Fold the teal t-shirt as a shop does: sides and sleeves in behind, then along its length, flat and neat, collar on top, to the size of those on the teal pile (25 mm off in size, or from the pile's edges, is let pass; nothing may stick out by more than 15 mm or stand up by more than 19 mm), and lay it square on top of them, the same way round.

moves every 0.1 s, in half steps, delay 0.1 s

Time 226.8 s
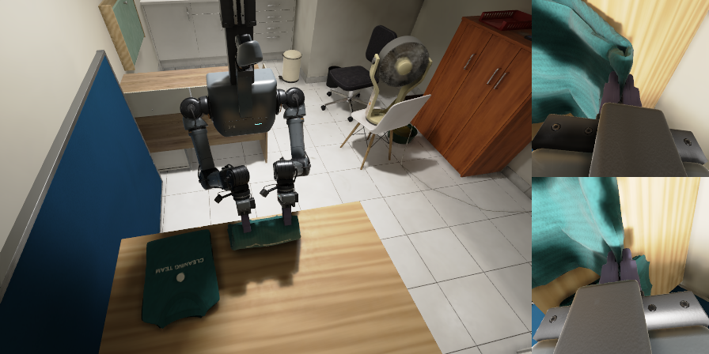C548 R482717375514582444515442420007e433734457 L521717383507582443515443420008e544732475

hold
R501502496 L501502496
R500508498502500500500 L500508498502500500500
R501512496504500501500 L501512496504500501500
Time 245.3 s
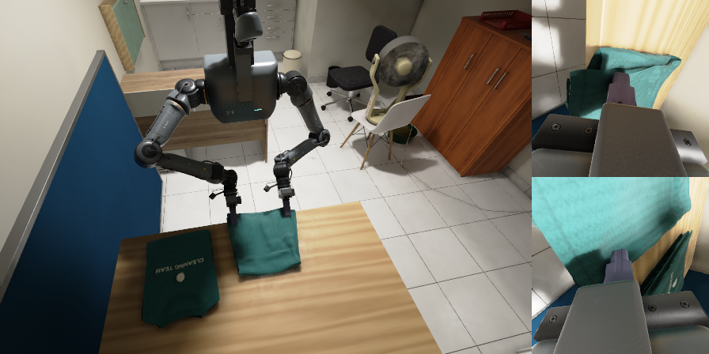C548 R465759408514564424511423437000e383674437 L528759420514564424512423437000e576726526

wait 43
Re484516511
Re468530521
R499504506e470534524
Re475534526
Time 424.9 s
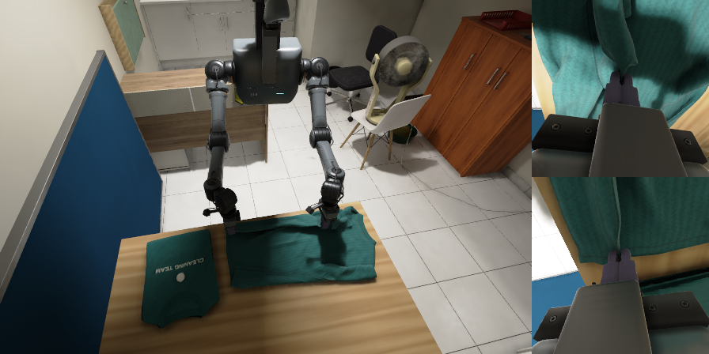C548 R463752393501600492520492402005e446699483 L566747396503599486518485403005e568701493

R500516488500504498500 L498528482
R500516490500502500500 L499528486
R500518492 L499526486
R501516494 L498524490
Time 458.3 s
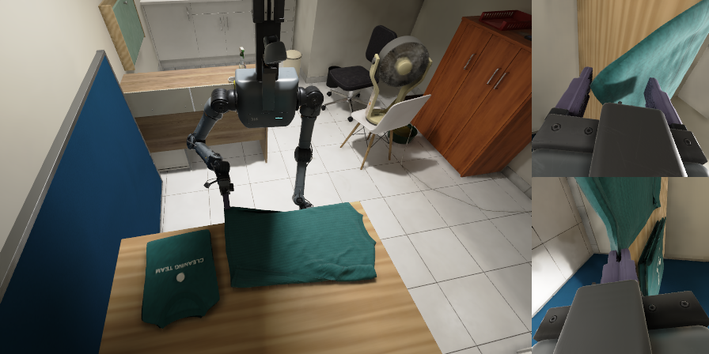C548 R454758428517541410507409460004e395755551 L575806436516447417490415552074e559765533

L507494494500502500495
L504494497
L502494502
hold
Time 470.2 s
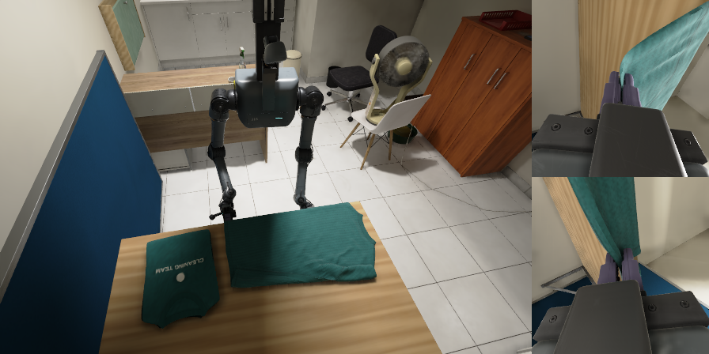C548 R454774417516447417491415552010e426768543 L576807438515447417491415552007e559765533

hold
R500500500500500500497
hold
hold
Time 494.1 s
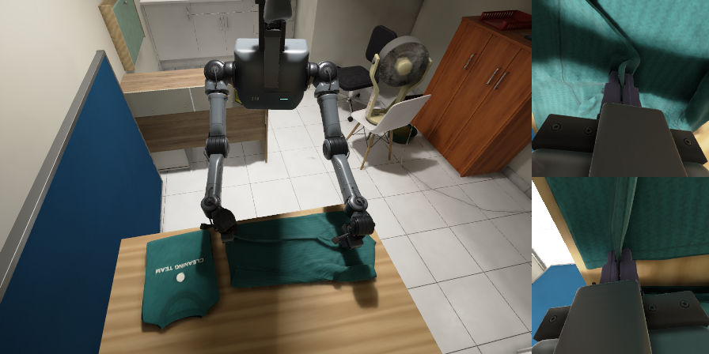C548 R459758390496598520518521404006e448689463 L586756381497599517518517403007e577687460

hold
hold
hold
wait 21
L500496500498500500500
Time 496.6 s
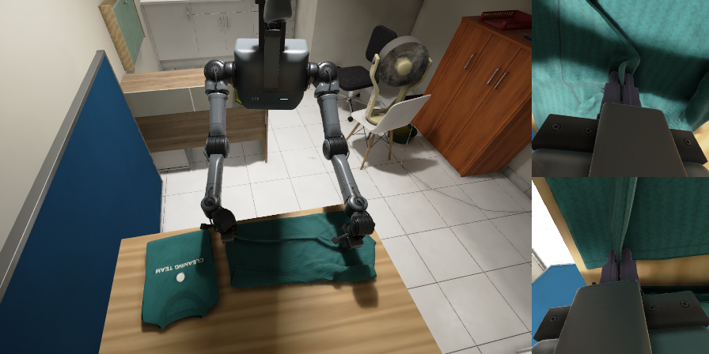C548 R459758390496598520518521404006e448689463 L586756381497599517518517403007e577688460

L498490500496500499500
L499482504491500498500
L498474509487500497500
L498468513481500498500
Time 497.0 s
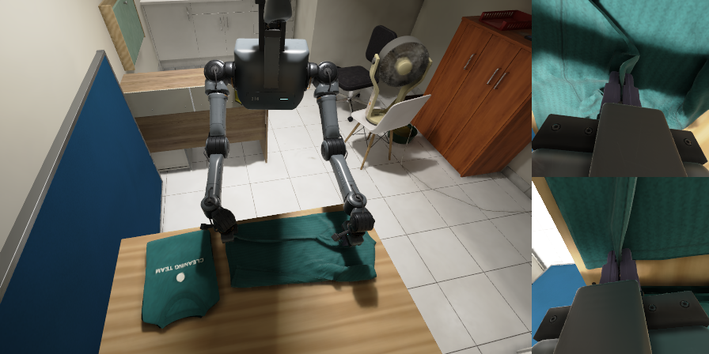C548 R459758390496598520518521404006e448689463 L586753381498599511518512402007e577692463

L497462515477500497500
L496458519474500495500
L496458519472500493500
L495458524472500493500
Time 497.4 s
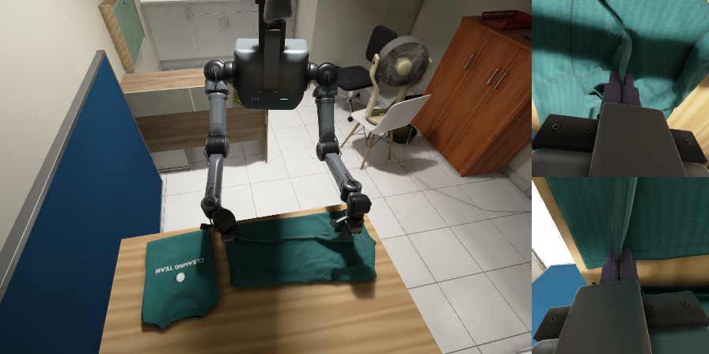C548 R459758390496598520518521404006e448689463 L586744385501600493518493402007e575704475

L493458528470500494500
L494460532468500494500
L493462536470500494500
L493464536470500494500
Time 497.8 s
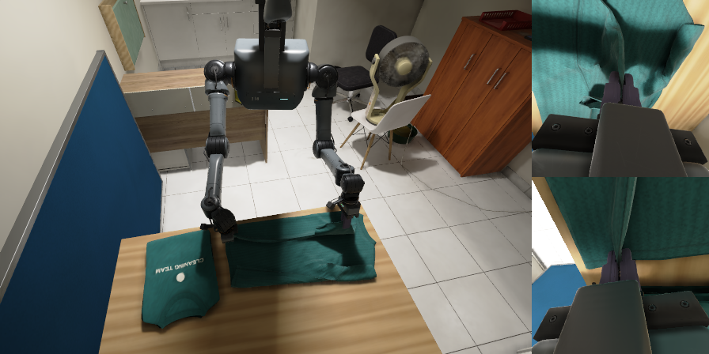C548 R459758390496598520518521404006e448689463 L584735391506595470517469406007e574714490

L493466538468500494500
L494472540468500494500
L492476540470500494500
L492478540470500494500
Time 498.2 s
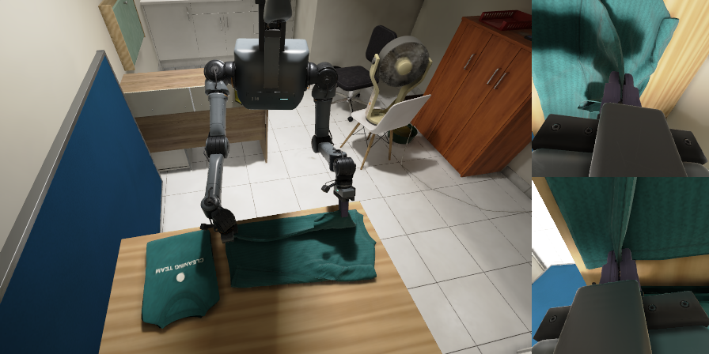C548 R459758390496598520518521404006e448689463 L583728400510585448515447417007e575721508

L494480542470500494500
L495482544468498494500e591490594
L491484545468500494500
L488486543470502494500e661436559
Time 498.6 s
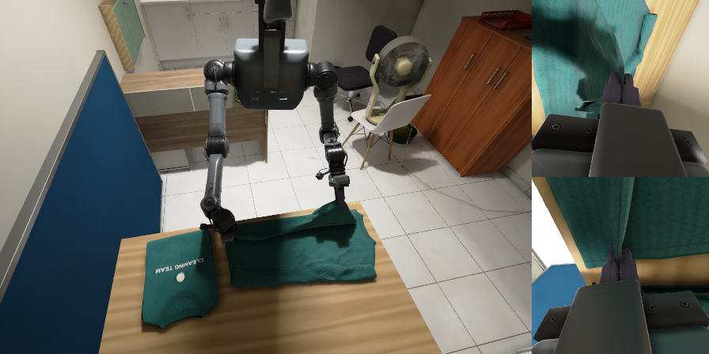C548 R459758390496598520518521404006e448689463 L581723410514569429513428432007e588722528

L488490541473502495500e654420526
L493496538479500496500e597442513
L496498531483500497500
L496498521487498498500
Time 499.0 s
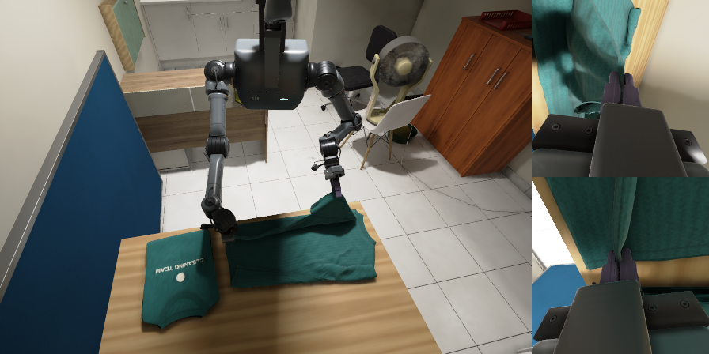C548 R460758390496598520518521404006e448689463 L579721419515555418510416446007e618708536

L498500513493498497500
L501500506
L502500502498500498500
L500500500
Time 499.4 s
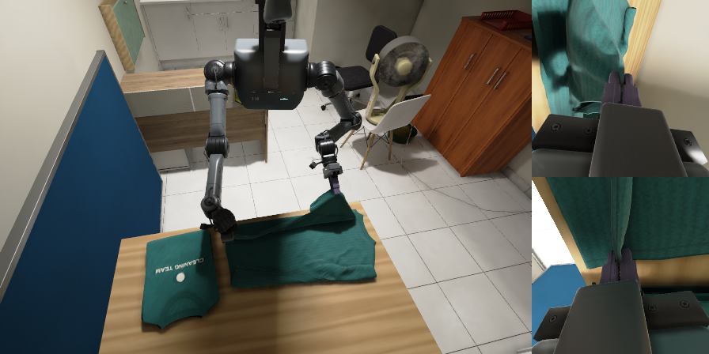C548 R459758390496598520518521404006e448689463 L579721422516550415509414450007e618707538

hold
hold
hold
hold
hold
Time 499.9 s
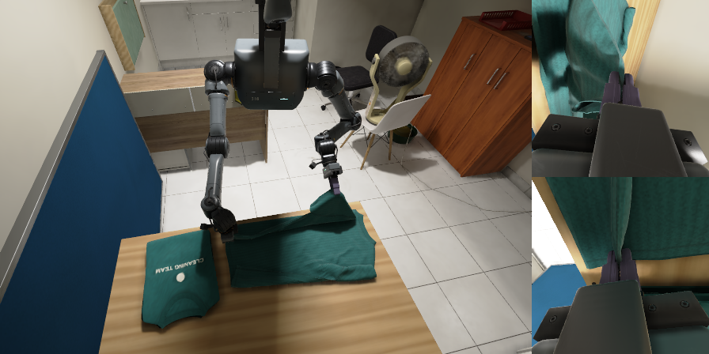C548 R459758390496598520518521404006e448689463 L579721422516550415509413451007e618708538

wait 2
L500496502498500500500
L499490506494500499500
L498484511487500497500e502496512
L497482515481500496500e500496520
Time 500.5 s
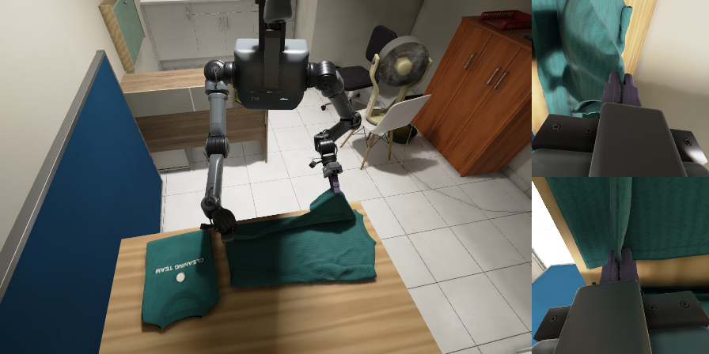C548 R459758390496598520518521404006e448689463 L579720422516547413509412454007e618708539

L497480517477500497500
L496480521477500497500
L497484523476500495500
L497490523476500495500
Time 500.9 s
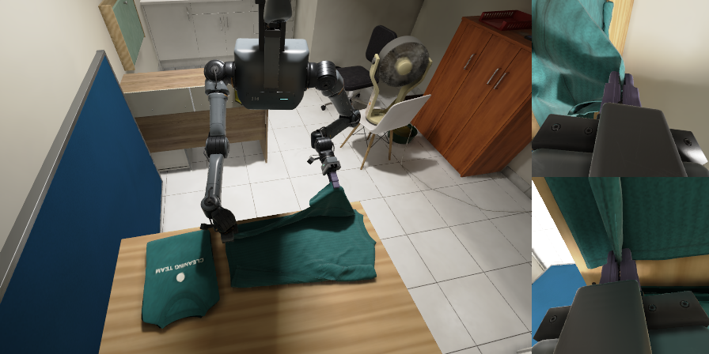C548 R459758390496598520518521404006e448689463 L578715427517531406506405469007e618707545

L495494524476500495500
L495498524474498495500
L495502526474498495500
L495502527476500495500
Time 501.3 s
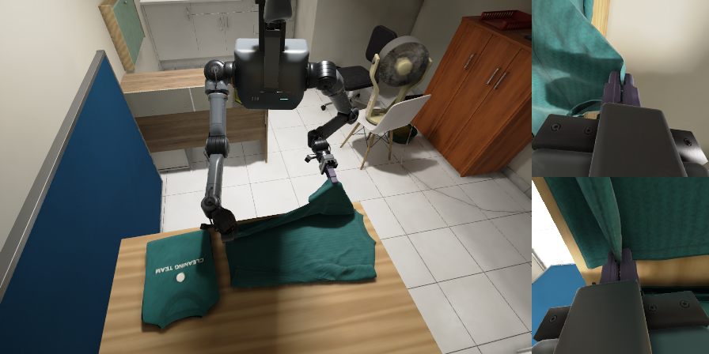C548 R459758390496598520518521404006e448689463 L577714432519512403502401488007e616706552

L495502527477502497500
L495502524479500496500
L495502517485500497500
L496502511491500498500
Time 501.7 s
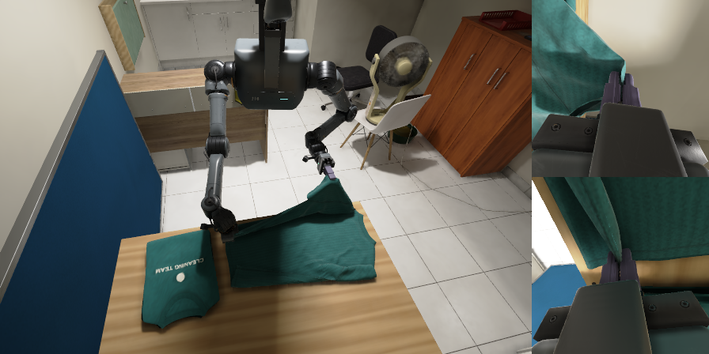C548 R459758390496598520518521404006e448689463 L576715438518496402499400504007e615705556

L501502504496500499500
hold
hold
hold
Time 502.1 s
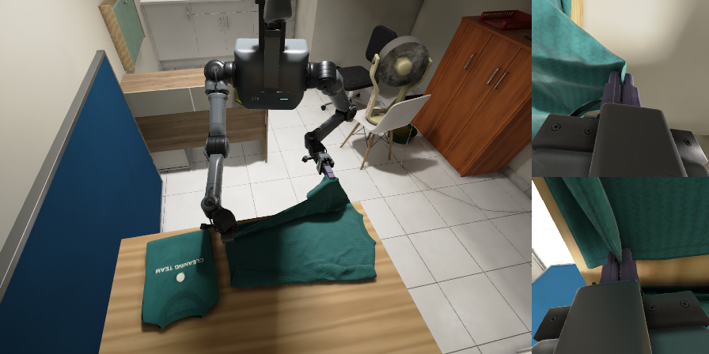C548 R459758390496598520518521404006e448689463 L576715439518493402499400507007e615705557

hold
hold
hold
hold
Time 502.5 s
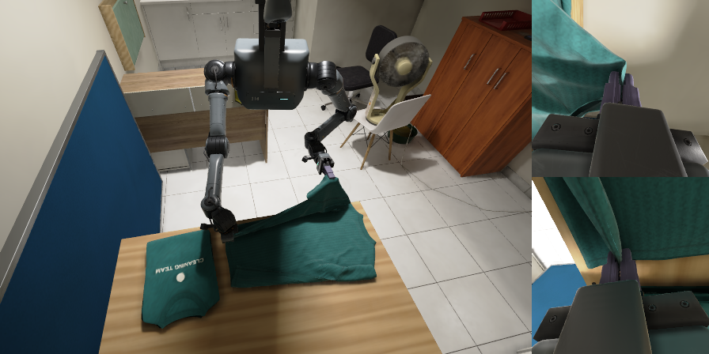C548 R459758390496598520518521404006e448689463 L576715439518493402499400507007e615705557

hold
hold
hold
hold
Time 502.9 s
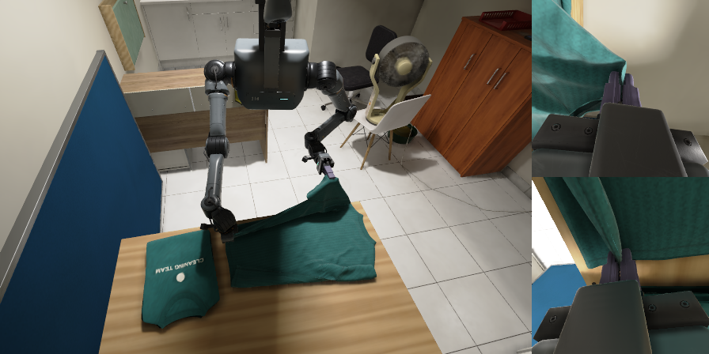C548 R459758390496598520518521404006e448689463 L576715439518493402499400507007e615705557

hold
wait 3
L500500498502500502500
L501502494506500501500
L503502487511500502500
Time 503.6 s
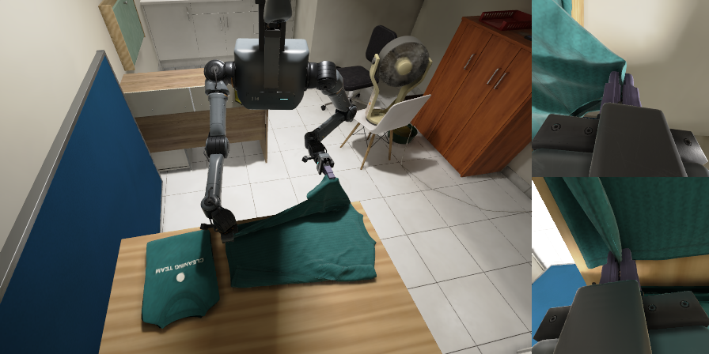C548 R459758390496598520518521404006e448689463 L576715439518494402499400506007e615705557

L505502483515500503500e509500484
L505504476519500504500
L506506470524500505500
L505510466529500504500
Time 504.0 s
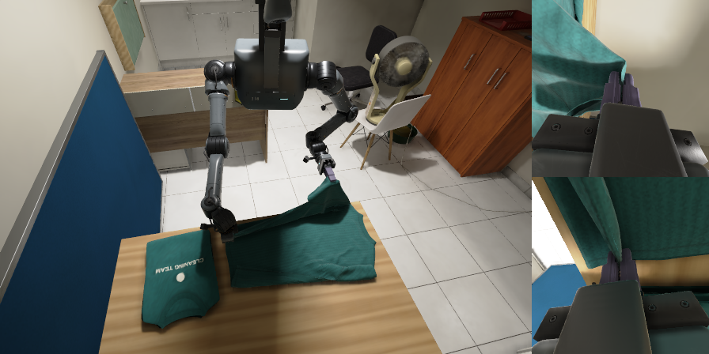C548 R459758390496598520518521404006e448689463 L576716435518505402501400495007e616705554

L507510464532500506500
L507512462534500507500
L507512462534500507500
L507512464534500507500
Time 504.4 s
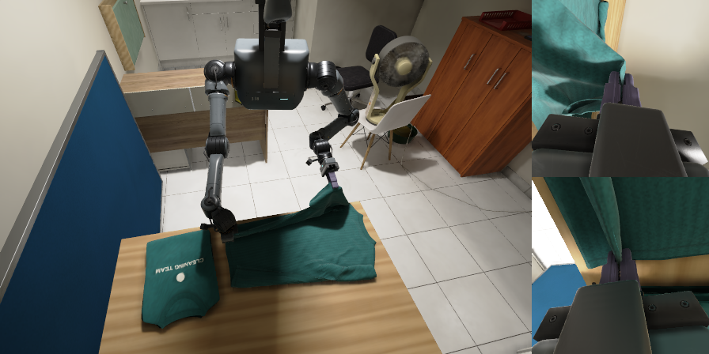C548 R459758390496598520518521404006e448689463 L578718427518529406505404471007e617707547

L507512464534502507500
L505512466532502508500
L506512468530500506500e480516473
L506512468527500505500e414554491
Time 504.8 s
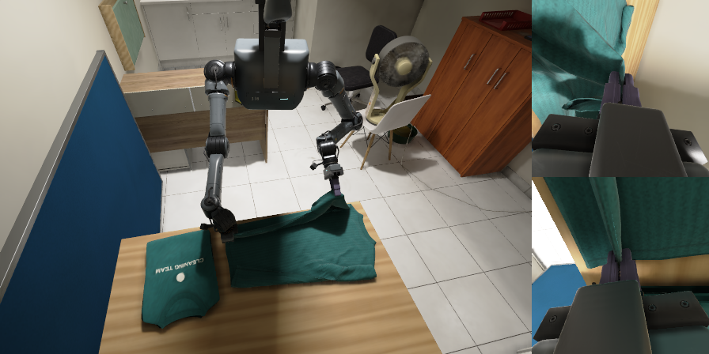C548 R459758390496598520518521404006e448689463 L579721418515552416510415448007e619707536

L504512471527500505500e361576488
L507516472530500506500e339570463
L508518468532500506500e344548434
L507518466534502505500e374524413
